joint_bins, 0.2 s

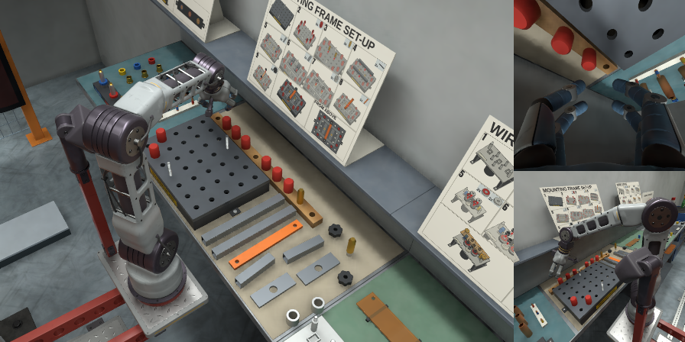R joints -28 -7 114 15 43 -116, 731 265 133, 37 38 -85, -71 70 1, 38, tips 19 -27 146, 18 27 147, -18 27 146, -18 -27 146. Torso joints 178. Base. Camera 86 -825 1161, 40 55 -73, 81 -59 0

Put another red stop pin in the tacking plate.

133 136 129 133 120 119 78 128 128 128 128 128 128 128 128 128 128 128 128 128 128 128 128
